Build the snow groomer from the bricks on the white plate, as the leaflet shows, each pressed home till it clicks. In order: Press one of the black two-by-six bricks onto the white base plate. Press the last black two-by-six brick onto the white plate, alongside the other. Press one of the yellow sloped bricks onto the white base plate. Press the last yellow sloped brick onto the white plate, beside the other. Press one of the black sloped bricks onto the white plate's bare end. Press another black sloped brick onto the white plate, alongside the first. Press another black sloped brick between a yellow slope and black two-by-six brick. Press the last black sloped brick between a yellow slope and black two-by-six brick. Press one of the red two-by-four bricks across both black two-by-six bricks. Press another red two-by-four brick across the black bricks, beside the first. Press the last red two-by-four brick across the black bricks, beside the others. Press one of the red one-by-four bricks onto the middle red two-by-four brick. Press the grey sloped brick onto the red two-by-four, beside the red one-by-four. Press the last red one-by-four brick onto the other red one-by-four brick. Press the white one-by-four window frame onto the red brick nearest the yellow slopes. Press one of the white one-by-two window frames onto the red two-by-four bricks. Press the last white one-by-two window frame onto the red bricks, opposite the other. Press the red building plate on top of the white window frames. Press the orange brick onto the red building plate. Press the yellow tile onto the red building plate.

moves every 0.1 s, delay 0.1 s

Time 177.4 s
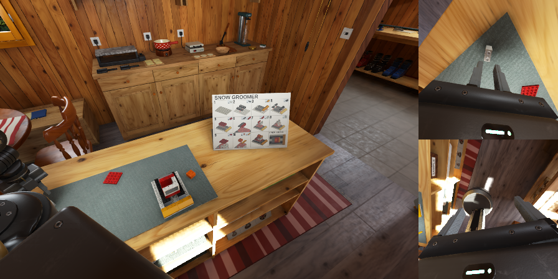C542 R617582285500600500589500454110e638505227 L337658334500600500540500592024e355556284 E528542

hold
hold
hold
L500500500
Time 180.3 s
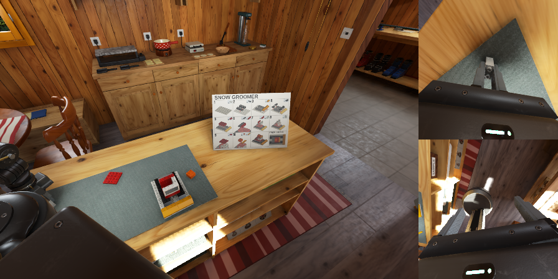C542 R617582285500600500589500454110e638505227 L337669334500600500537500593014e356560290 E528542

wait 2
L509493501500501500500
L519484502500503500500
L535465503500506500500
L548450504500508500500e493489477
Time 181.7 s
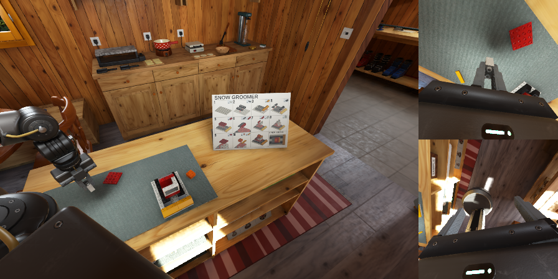C542 R617583285500600500589500454110e638505227 L394646341499600500564500577014e360555300 E528542

L578500507500512500500
L577500507500512500500
L578500507500513500500e547514562
L576500506499513499500e555504561
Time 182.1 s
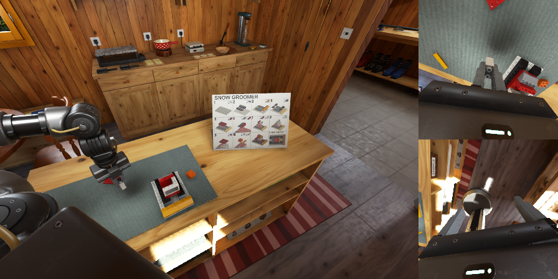C542 R617583285500600500589500454110e638505227 L423645344500600500576500565014e374561323 E528542

L569500506500511499500e556493554
L559500505500509500500e553486545
L543501504500507500500e542486531
L529503503500505500500e531488521
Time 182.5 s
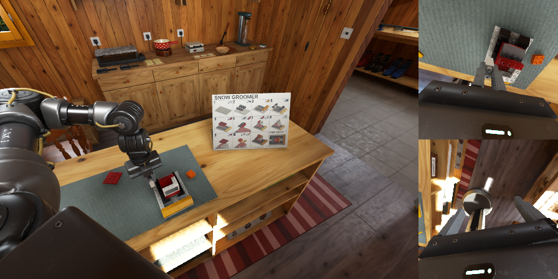C542 R617582285500600500589500454110e638504227 L450645347500600500585500553014e394557341 E528542

L514503501
L505502500
hold
hold
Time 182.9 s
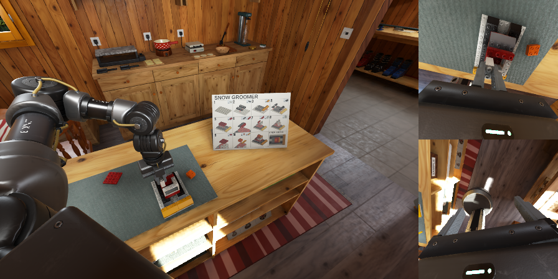C542 R617583285500600500589500454110e638505227 L454647347500600500586500551014e398556344 E528542

hold
hold
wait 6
L499501500
L499502501e500498500
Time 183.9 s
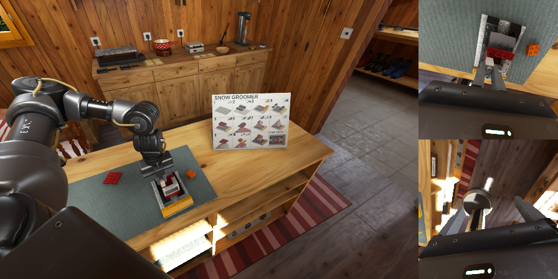C542 R617583285500600500589500454110e638505227 L454647347500600500586500551014e398556344 E528542

L499504501e501495501
L500503501e502496501
L500503500e503497501
L500502500
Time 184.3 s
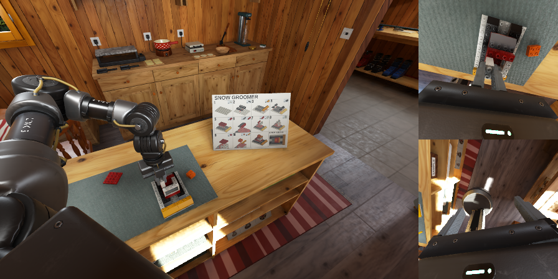C542 R617582285500600500589500454110e638505227 L454647347500600500586500551014e399555344 E528542

L500502500
hold
hold
L500502499
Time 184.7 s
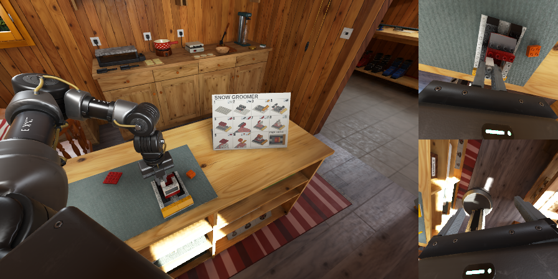C542 R617582285500600500589500454110e638505227 L454648348500600501586500551014e399555345 E528542

hold
L500503499
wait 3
L500502500
hold
L500501500
L500499500
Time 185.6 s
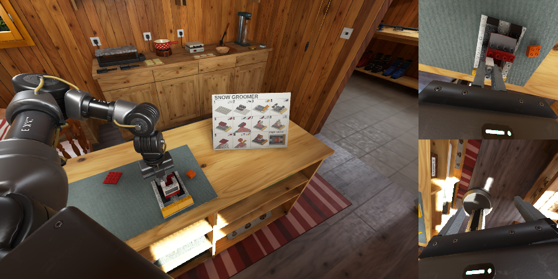C542 R617582285500600500589500454110e638505227 L454648348500600500586500551014e399555345 E528542

L500498500
L500497500
hold
L500500499
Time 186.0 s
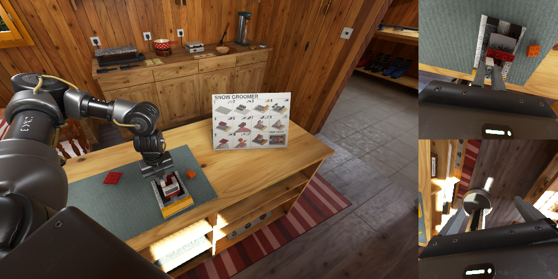C542 R617582285500600500589500454110e638504227 L454647348500600500586500551014e399554344 E528542

hold
L500502500
L500502500
L500502500
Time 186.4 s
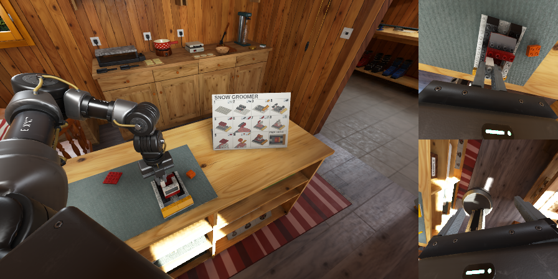C542 R617582285500600500589500454110e638505227 L454648347500600500586500551014e399555344 E528542

L500501500
L500501500
L500501499
L500502499
L500502500
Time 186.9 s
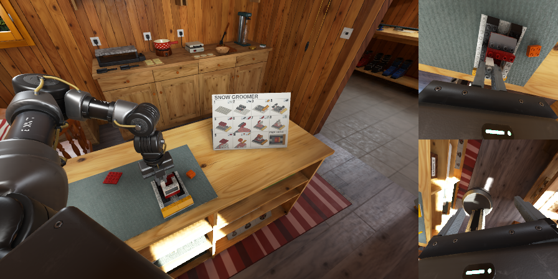C542 R617582285500600500589500454110e638505227 L454648347500600500586500551014e399555345 E528542

hold
hold
hold
L500506500
L500513500
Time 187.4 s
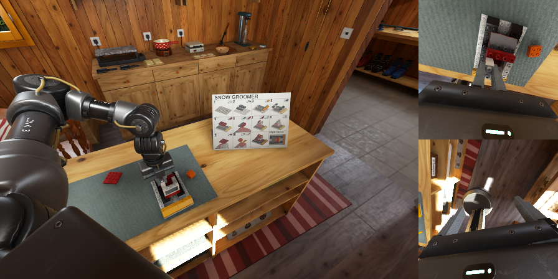C542 R617582285500600500589500454110e638505227 L454649347500600500586500551014e399555345 E528542

L500519500
L500518500
L500514500
L500509500
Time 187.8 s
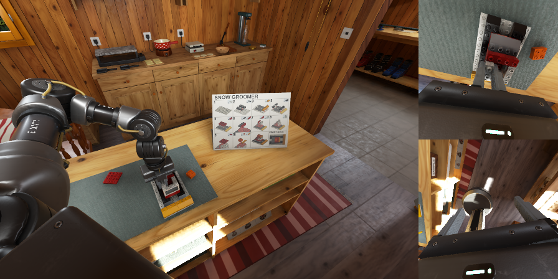C542 R617582285500600500589500454110e638505227 L454656347500600500586500551014e400559345 E528542

L500506500
L500506500
L500507500
L500506500
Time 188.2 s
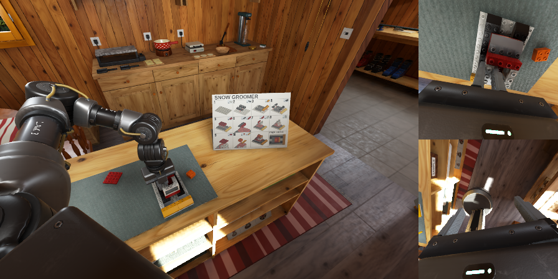C542 R617582285500600500589500454110e638505228 L454658348500600500586500551014e400560346 E528542

L500506500
hold
L500503500
L500501500
hold
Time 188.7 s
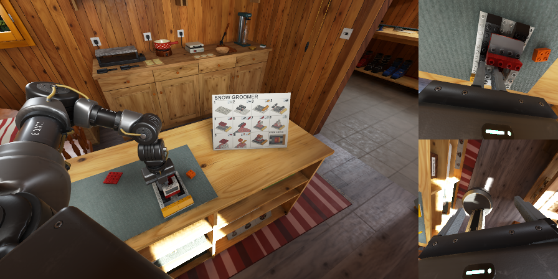C542 R617582285500600500589500454110e638505228 L454658348500600500586500551014e400560346 E528542

hold
hold
L500501500500500500535
hold
hold
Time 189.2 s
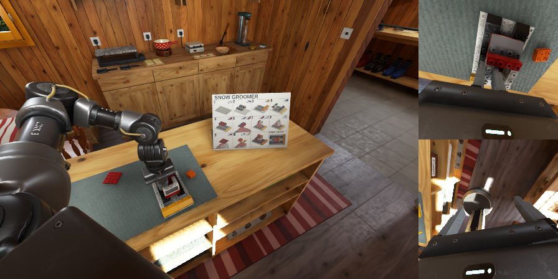C542 R617582285500600500589500454110e638505227 L454658348500600500586500551015e400560345 E528542

hold
hold
hold
L500498500
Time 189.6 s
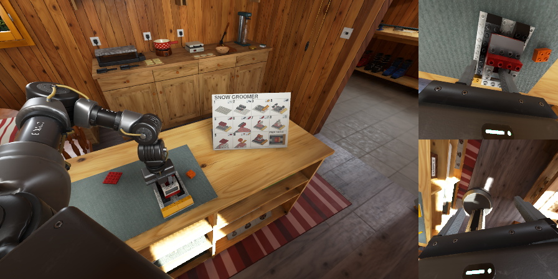C542 R617582285500600500589500454110e638504227 L454658347500600500586500551049e400560345 E528542

L500491500
L500484500
L500478500
L498479499
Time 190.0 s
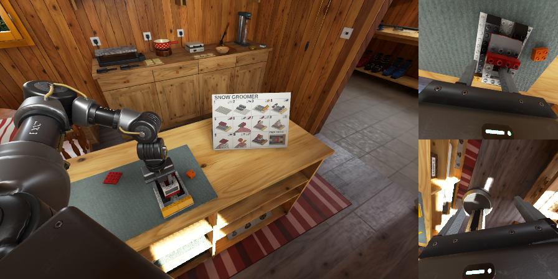C542 R617582285500600500589500454110e638505227 L454654348500600500586500551049e399558345 E528542

L493486502500502500500
L484494505500504500500
L469499510500508500500e473497483
L456500514500511500500
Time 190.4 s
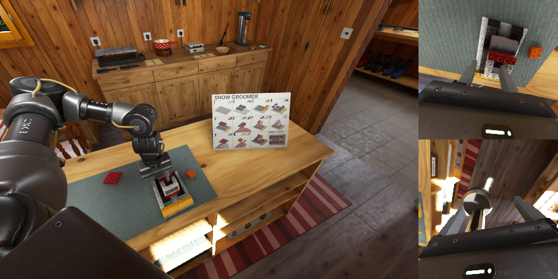C542 R617583285500600500589500454110e638505227 L448649349500600500589500546049e393556341 E528542

L443500518500514500500
L435500520500516500500
L430500522500517500500
L429500523500517500500
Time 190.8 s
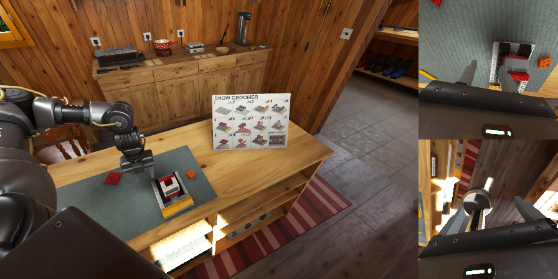C542 R617583285500600500589500454110e638505227 L425650356500600500596500528049e377557328 E528542

L428501523500518501500
L431503522500517501500
L437515519501516501500
L447526517501514500500
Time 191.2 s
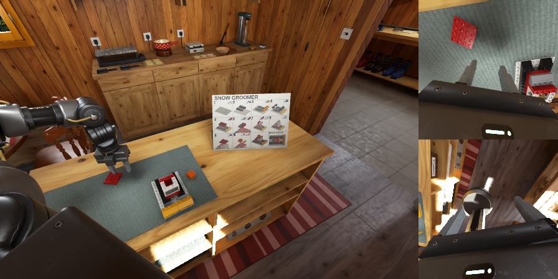C542 R617583285500600500589500454110e638505227 L401651364500600499600500509049e369559318 E528542

L460530513501510500500
L472525510500507501500
L486515505501504501500
hold
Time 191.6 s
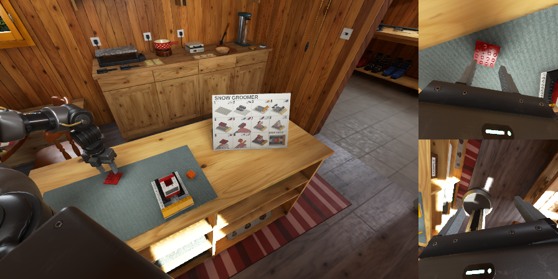C542 R617583285500600500589500454110e639505227 L387661368500600499600500496049e370560318 E528542

L500501500
hold
hold
L501504501500500500524
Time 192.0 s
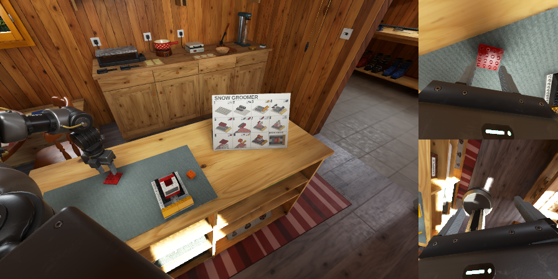C542 R617583285500600500589500454110e638505228 L386662368500600500600500495049e370561318 E528542

L501509501
L501512501
L501513501500501500500
L501515500
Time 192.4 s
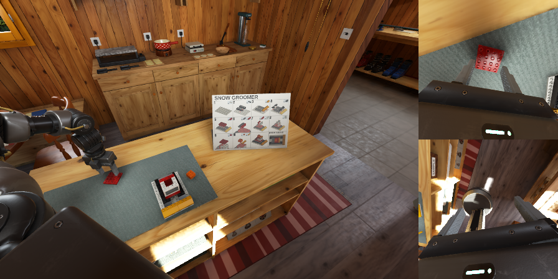C542 R617583285500600500589500454110e638505227 L386665368500600500600500495072e371562320 E528542

L500517500
L500517500
L500514500
L500509500
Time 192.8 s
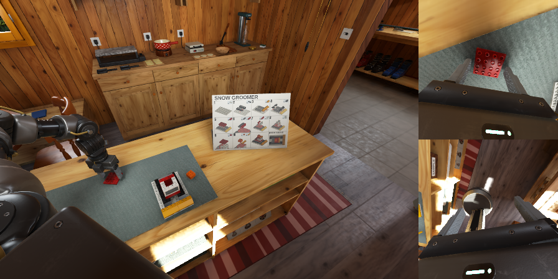C542 R617583285500600500589500454110e638505227 L386671369500600500600500494073e373563322 E528542

L500505500
hold
hold
hold
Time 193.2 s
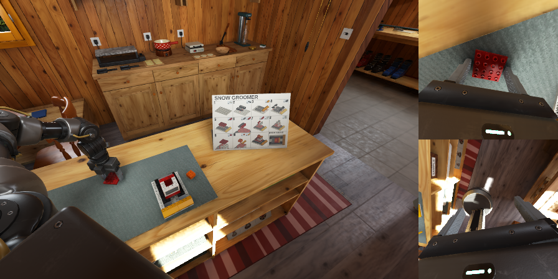C542 R617583285500600500589500454110e638505227 L386673369500600500600500494073e374564323 E528542

L500500500500500500478
hold
hold
hold
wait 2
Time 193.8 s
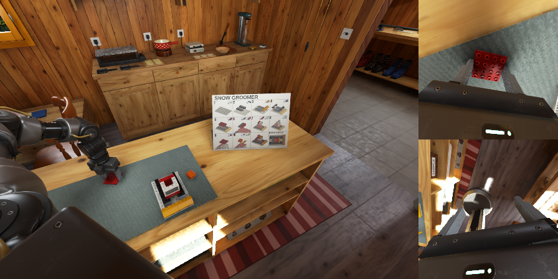C542 R617583285500600500589500454110e638505227 L386673369500600500600500494063e374564323 E528542

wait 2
L508492497500498500500
L519483495500496500500
L534464491500492500500
L547451487499489500500
L561447483499486500500
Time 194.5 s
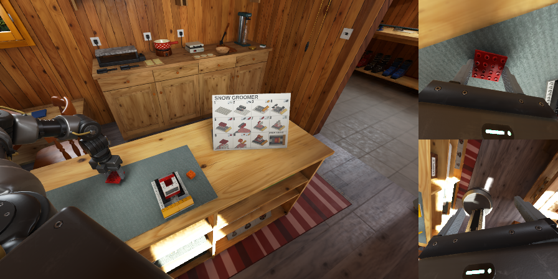C542 R617583285500600500589500454110e638505227 L395665366500600501600500501063e372561320 E528542

L570455481499484500500
Re499500500 L575473480499483500500e522493526
L576488480499482500500e532494536
L577498479499482500500e543497542
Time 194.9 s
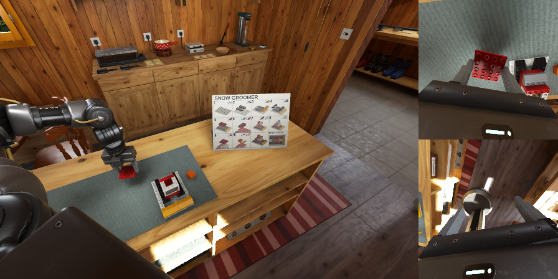C542 R617583285500600500589500454110e638505228 L421650360500600501598500522063e378558329 E528542

L576500480499482500500e549497542
L570500481499484499500
L560500483500487499500
L543501487500490500500
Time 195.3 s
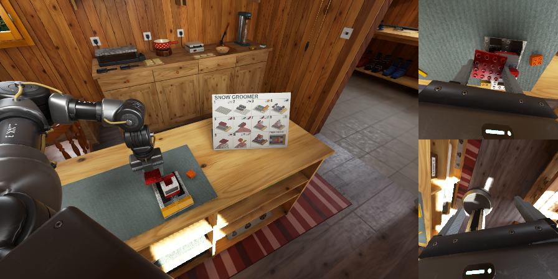C542 R617582285500600500589500454110e638504227 L449649353500600500590500543063e396557343 E528542

L530502491500493500500
L515502496
hold
hold
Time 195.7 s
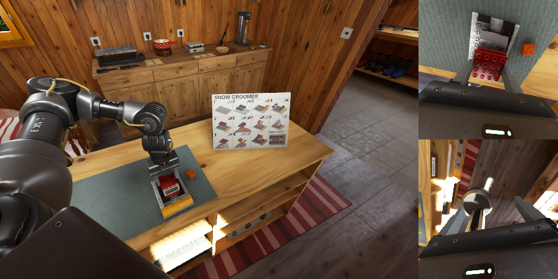C542 R617582285500600500589500454110e638504227 L459649350499600500586500550063e404558347 E528542

hold
hold
hold
hold
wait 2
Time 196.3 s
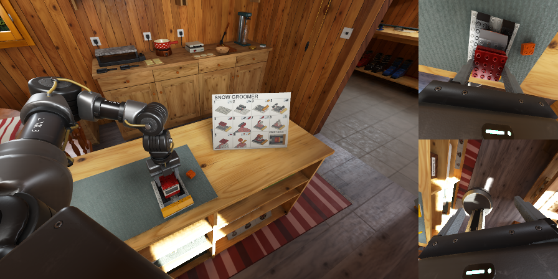C542 R617582285500600500589500454110e638504227 L459649350500600500586500550063e404558347 E528542

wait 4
L499502500
L499504501
L499506500
L500510500
L500513500
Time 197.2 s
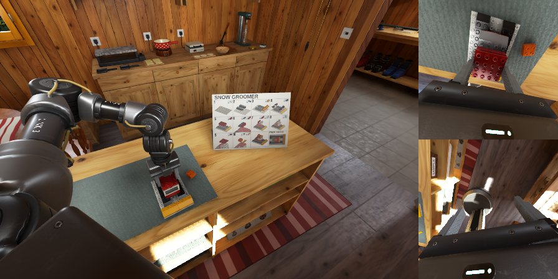C542 R617582285500600500589500454110e638504227 L459651351500600500586500550063e404558347 E528542

L500517500
L500521500
hold
L500517500
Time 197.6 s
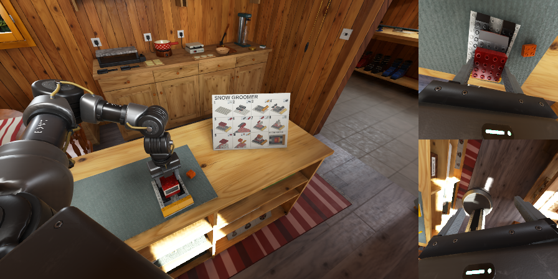C542 R617583285500600500589500454110e638505229 L459652352499600501586500550063e404560349 E528542

L500509500
L500501500
L500500500
L500499499
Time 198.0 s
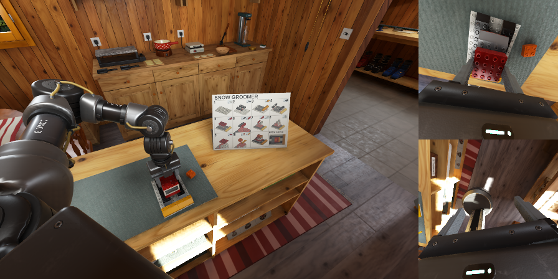C542 R617582285500600500589500454110e638504227 L459652351499600501586500550063e404559347 E528542

hold
hold
hold
hold
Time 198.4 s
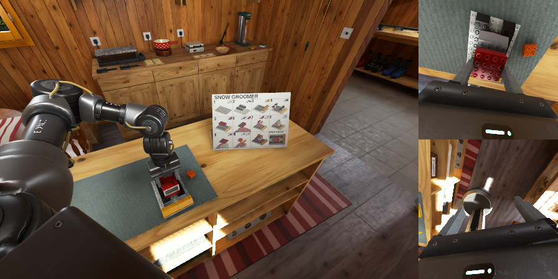C542 R617582285500600500589500454110e638504227 L459652350500600500586500550063e404559347 E528542

L500500501500500500510
L500500500500500500508
hold
hold
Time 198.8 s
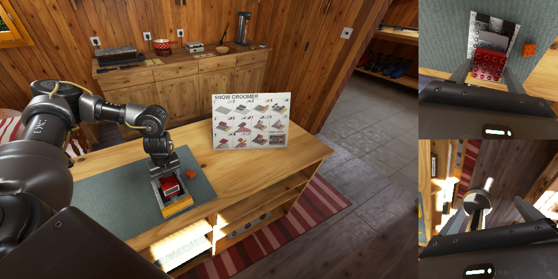C542 R617582285500600500589500454110e638504227 L459652350500600501586500550071e404559347 E528542

L500499500
L500493500
L501487501499499500500e500485501
L505487506500497500500e507483503
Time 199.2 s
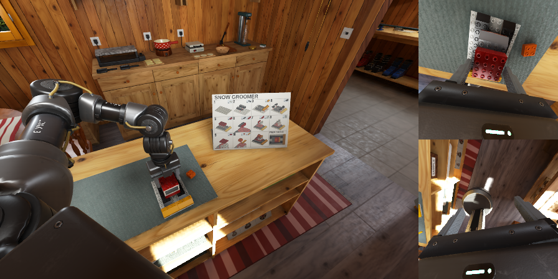C542 R617582285500600500589500454110e638504227 L459650350500600500586500550071e404557347 E528542

L512492514500494500500e513486507
Re501501500 L523497526500490500500e524494511
L531500536500486500500e532497514
L536502542500484500500e538500515
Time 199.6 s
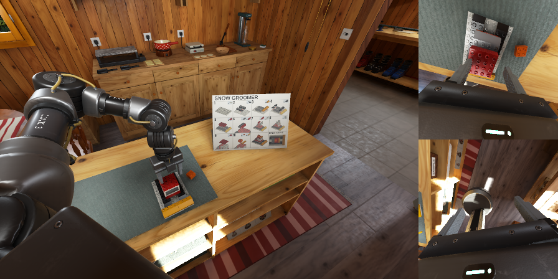C542 R617583285500600500589500455110e638505228 L465648357500600500581500558071e412555351 E528542

L536505542500484500500e542503513
L528519533500487500500e536512511
L519532523500491500500
L509534512501495500500
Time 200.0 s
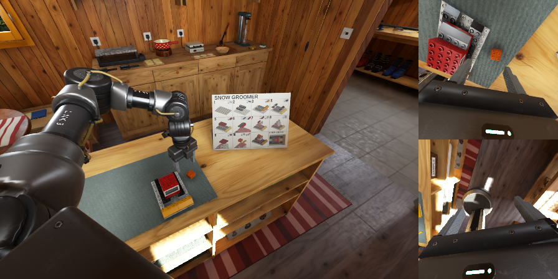C542 R617582285500600500589500454110e638505227 L476652372500600499568501573071e425557355 E528542

L503527504
L500515500
hold
hold
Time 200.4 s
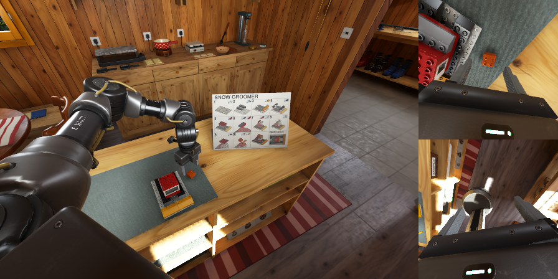C542 R617582285500600500589500454110e638505227 L478661374500600500566500575071e428562355 E528542

hold
hold
L500508500500499500470
L501516501500498500500
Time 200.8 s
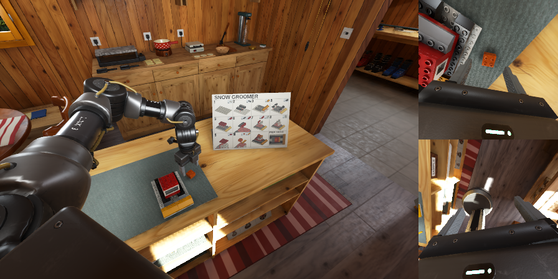C542 R617582285500600500589500454110e638505227 L478661374500600500566500575071e428562356 E528542

L501520500
L501518501
L500516500
L500513500
